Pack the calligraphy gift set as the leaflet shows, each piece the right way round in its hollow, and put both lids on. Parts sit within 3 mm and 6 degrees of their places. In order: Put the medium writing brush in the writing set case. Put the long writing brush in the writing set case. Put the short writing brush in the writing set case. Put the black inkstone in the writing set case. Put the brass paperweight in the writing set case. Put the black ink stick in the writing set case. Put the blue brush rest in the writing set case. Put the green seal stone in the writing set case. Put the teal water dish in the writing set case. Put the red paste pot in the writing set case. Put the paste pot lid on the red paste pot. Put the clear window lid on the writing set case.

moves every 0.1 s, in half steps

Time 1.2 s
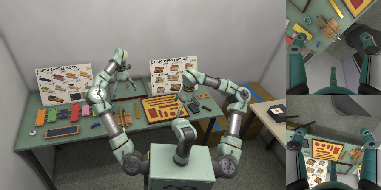C543 R562714453500600500400500505142t500418647i571541647m429541647e627678440 L469711493500600500600500495142t500582647i571459647m429459647e444671430

R503498496 L503498496t500499500i499501500m501500500
L496512497500498500500t500491500i492505500m508505500
L490538496500496500500t500488500i490506500m510506500
L480568497500492500500t500489500i490505500m510506500
R500498498 L472594495500488500500t500492500i490505500m509505500
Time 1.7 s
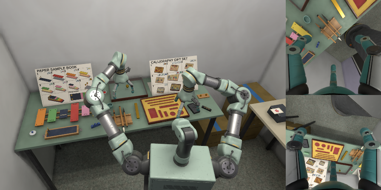C543 R562714453500600500400500505142t500418647i571541647m429541647e627678440 L467718493500600500600500498122t500569647i560465647m440466647e441674430

L466610496500486500500t500494500i490505500m510506500
L464620496500484500500t500495500i491506500m510505500
L464624496500484500500t500495500i491506500m509505500
L464626496500484500500t500493500i490506500m510506500
L464628496500486500500t500492500i490506500m510506500
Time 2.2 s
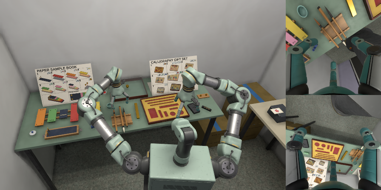C543 R562714453500600500400500505142t500418647i571541647m429541647e627678440 L459744492500600499600500509093t500559647i545474647m455474647e429689429

L462628495502486500500t500491500i490506500m510506500
L464624496502486500500t500492500i490506500m510506500
L466618496502484500500t500492500i489506500m510506500
L472608497500486500500t500492500i489506500m511506500
L478594496500488500500t500489500i489506500m511506500
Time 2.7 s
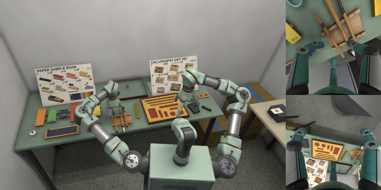C543 R562714453500600500400500505142t500418647i571541647m429541647e627678440 L452770492500600500598500520060t500546647i529483647m471483647e422704429

L486578498500492500500t500488500i495503500m505503500
L494560497t500487500i495503500m505503500
L498538498t500487500
L501518496502498500500t500496499i493504498m506504498
Lt500489496i484509493m517510493
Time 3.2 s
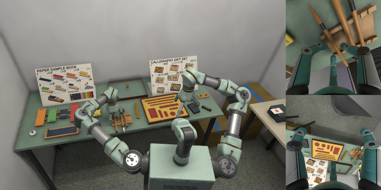C543 R562714453500600500400500505142t500418647i571541647m429541647e627678440 L450781492500600500597500522036t500529646i520488646m479488646e420711429

Lt500495498i496502498m504503498
L502496498t500489497i491505496m509505496
Lt500502502i509495503m491495503
Li508495503
hold
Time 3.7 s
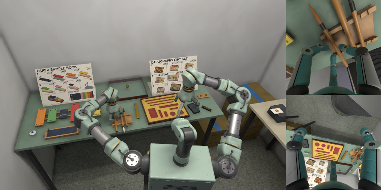C543 R562714453500600500400500505142t500418647i571541647m429541647e627678440 L450781492500600500597500523032t500525646i520488645m480489645e420711429

L503494496
Lm499499501
L503494496
L503494496
hold
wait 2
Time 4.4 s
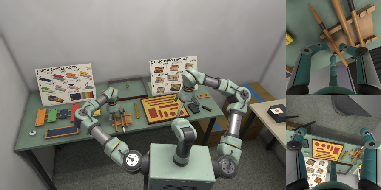C543 R562714453500600500400500505142t500418647i571541647m429541647e627678440 L451780492500600500597500523036t500526646i522487646m478487647e420711429

L502502498500502500500
L502508498500504500500
L504516499
L502518498
L502518498500502500500
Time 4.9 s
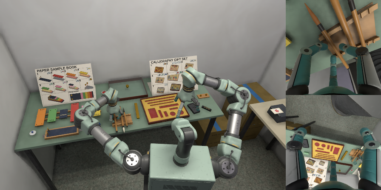C543 R562714453500600500400500505142t500418647i571541647m429541647e627678440 L451783492500600500598500521036t500526646i522487646m478487647e420712429

L500514498
L502508498
hold
hold
hold
Lt500496500i498502501m504502500
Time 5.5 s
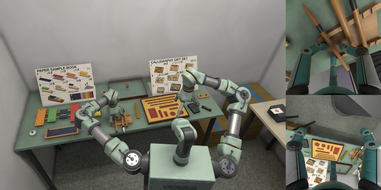C543 R562714453500600500400500505142t500418647i571541647m429541647e627678440 L451785492500600500598500520035t500526646i522487646m478487647e421713429

L501498496t500488500i491506501m510506500
Li490506500m511506500
Lt500499500i497501499m503502499
Lt500496498i494504497m506504497
Lt500493497i493505496m507505496
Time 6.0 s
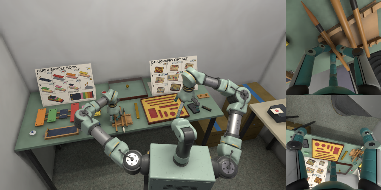C543 R562714453500600500400500505142t500418647i571541647m429541647e627678440 L451785492500600500598500520016t500517646i513492646m488492646e420713429

R502502498 L502494498500498500500t500493497i493505496m507505496
R505524497500496500500 L502482498500492500500i494504497
R509554493500490500500 L504468499500482500500t500494497m504504498
R514586492500484500500 L504464499500472500500
R518610491500480500500 L504468499500462500500t500496499i500502500m501502500
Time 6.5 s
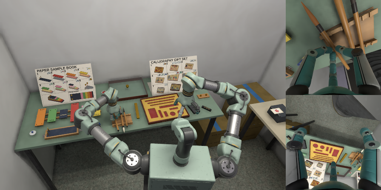C543 R563724452500600500400500499142t500418647i571541647m429541647e629684442 L451781492500600500595500531008t500515645i508493644m492494644e420712429

R518624491500478500500 L503476496500456500500
R518632489500476502500 L503478496500454500500
R518630489500476502500 L503480494500452500500t500495498i499503499m501503499
R518626489500476502500 L505478495500452500500
R516612489500480500500 L507480493500452500500
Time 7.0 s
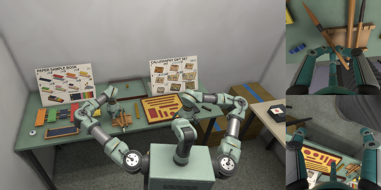C543 R567752451500600500402500482142t500418647i571541647m429541647e635703447 L452777492500600500579500561008t500514646i508493644m492493644e420711428

R514598490502482500500 L510480492500454500500
R512576492502486500500 L510482490500454500500
R509556493500490500500 L512484490500454500500
R507534495500494500500 L512486490500454502500
L514488490500454502500
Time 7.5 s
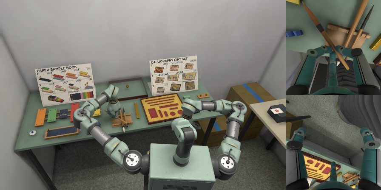C543 R569766450500600500404500474142t500418647i571541647m429541647e638714448 L453775490500600500554500584008t500514646i508493644m492493644e420710428

L514488488500452500500
L517490487500452500500
L515492486500452500500
L515492486500454500500
L515494486500454500500
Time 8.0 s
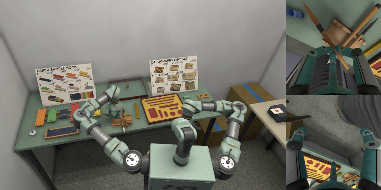C543 R569766450500600500404500473142t500418647i571541647m429541647e638714448 L456773488500600500522500598008t500514646i508493644m492493644e419711428

L517494487500454500500
L517496487500454500500
L515496486500456500500
L510496490500468500500
hold
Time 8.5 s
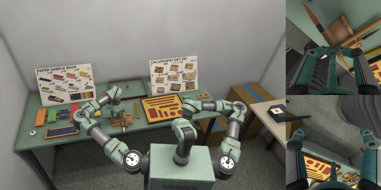C543 R569766450500600500404500474142t500418647i571541647m429541647e638714448 L459773486500600500492500600008t500514646i508493644m492493644e419712427

hold
hold
L502496498
hold
hold
hold
R503496496
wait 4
B506497495
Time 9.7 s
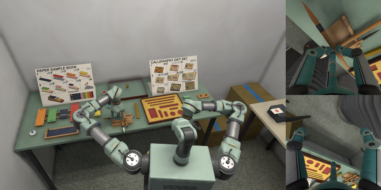C543 R569766450500600500404500474142t500418647i571541647m429541647e638714448 L459773486500600500491500600008t500514646i508493644m492493644e419712427

B515492485
B525486474
R509502506 B534481465
B542476459
B547473454
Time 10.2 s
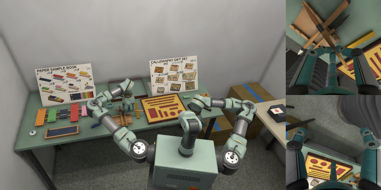C543 R587766461500600500401500484142t500418647i571541647m429541647e657714451 L481773508500600500501500600008t500514646i508493644m492493644e436712454

B549472451
B548472450
B545473453
B541476459
B534481466
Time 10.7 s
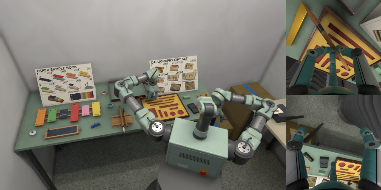C543 R621766475500600500400500501142t500418647i571541647m429541647e687714454 L525773539500600500519500598008t500514646i508493644m492493644e470712494

B525486474
B515492485
hold
hold
hold
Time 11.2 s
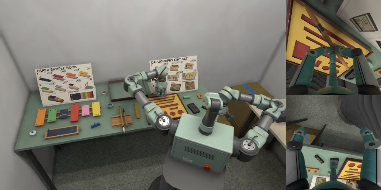C543 R631765477500600500400500506142t500418647i571541647m429541647e696714454 L538773547500600500524500597008t500514646i508493644m492493644e481712504

hold
hold
hold
hold
hold
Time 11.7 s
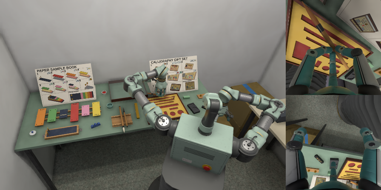C543 R631766478500600500400500506142t500418647i571541647m429541647e696714454 L538773547500600500524500597008t500514646i508493644m492493644e481712504

L504500487500484500500
L512508480500470500500
L514518478500458500500
L513524482500456500500
L508530487500454500500
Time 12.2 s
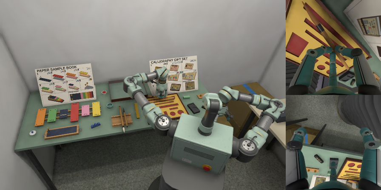C543 R630766478500600500400500506142t500418647i571541647m429541647e696714454 L540776544500600500504500600008t500514646i508493644m492493644e481714504

L504532490500454500500
L501534494500460500500
L501532496500468500500
L502522498
hold
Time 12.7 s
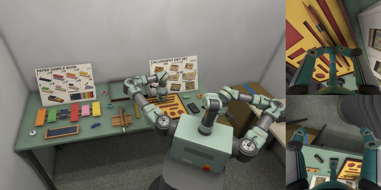C543 R630766478500600500400500506142t500418647i571541647m429541647e696714454 L540783544500600500477500597008t500514646i508493644m492493644e481719505

L502500498502498500500
hold
L501496496
hold
hold
L503496496499500504500
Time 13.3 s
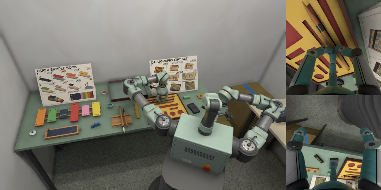C543 R630766478500600500400500506142t500418647i571541647m429541647e696714454 L540783544500600500476500597008t500514646i508493644m492493644e481719505

L505496497499500506500
L505498497499500506500
L502502498499500506500
L500508498
L502508498
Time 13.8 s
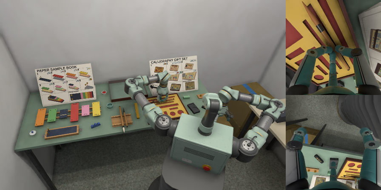C543 R630766478500600500400500506142t500418647i571541647m429541647e696714454 L540784544497600500476500597008t500514646i508493644m492493644e483718506

L505504497
L507500497
hold
hold
hold
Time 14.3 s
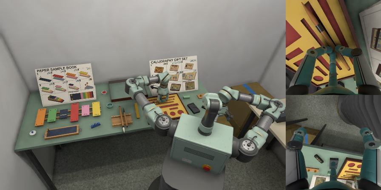C543 R630766478500600500400500506142t500418647i571541647m429541647e696714454 L541785544496600499476500597008t500514646i508493644m492493644e484719507

hold
Lt500496498
Lt500500499i503500501m496500501
Lt500504501i508498502m492498502
Lt500505501i509497502m491497502
Lt500505501
hold
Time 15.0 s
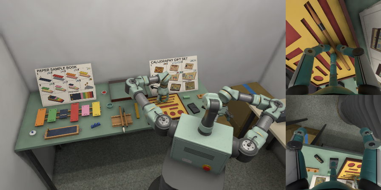C543 R630766478500600500400500506142t500418647i571541647m429541647e696714454 L541785544496600499476500597022t500519647i516491646m484491646e484719507

R502498498 L499482496500496500500
R504500501 L497456495500488500500
R506500503 L484436487500478500500
L462430473502466498500
L438444459500460498500
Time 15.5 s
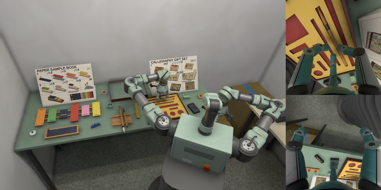C543 R631766478500600500400500506142t500418647i571541647m429541647e696714453 L539777542497600499466500594024t500520647i517490646m483490647e481716505

L421462450500454498500
L414478444498452498500
L410488444496452497500
L410492444493454495500
L412496446492454490500
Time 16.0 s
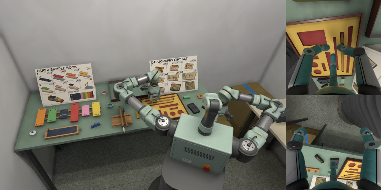C543 R631766478500600500400500506142t500418647i571541647m429541647e696714453 L521772531500600497436502577024t500520647i517490646m483490647e464717491

L412496446490454488500
L412498446490456486500
L412498446488456486500
L414498446491456484500
L414496444491456482500
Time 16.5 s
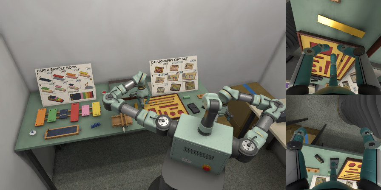C543 R631766478500600500400500506142t500418647i571541647m429541647e696714453 L503772520512599492416514552024t500520647i517490646m483490647e450723471

L412498444493456483500
L412498444493456483500e462538394
L412498446495456483500e467536397
L414498446495456481500e475540398
L414498444495456481500
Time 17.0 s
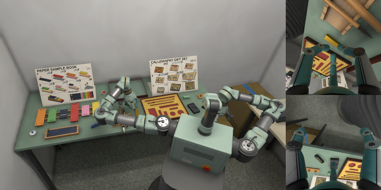C543 R631766478500600500400500506142t500418647i571541647m429541647e696714453 L486772510526596494407527525024t500520647i517490646m483490647e442730448

L414498444497456481500
L415500442497456483500
L418504445498458486500
L427510451500460488500
L446518462501466492500e505532438
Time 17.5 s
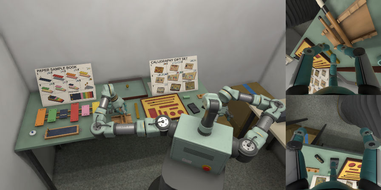C543 R631766478500600500400500506142t500418647i571541647m429541647e696714453 L467773498540592504409540492024t500520647i517490646m483490647e440736427

L469528478501476496500
L488528490500486498500
hold
L500508498
hold
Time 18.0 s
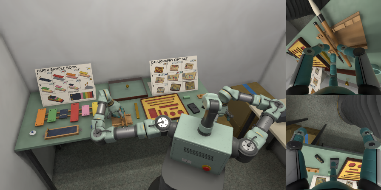C543 R631766478500600500400500506142t500418647i571541647m429541647e696714453 L463778495541591509411542482024t500520647i517490646m483490647e441741422

hold
hold
L503504496t500504500i503498500m496498500
L503512496
L505520495
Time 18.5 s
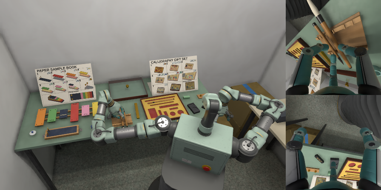C543 R631766478500600500400500506142t500418647i571541647m429541647e696714453 L464780495541591509411542482030t500523647i519488646m480489647e441741421

L505526497
L505526497
L503520496
L503512496
hold
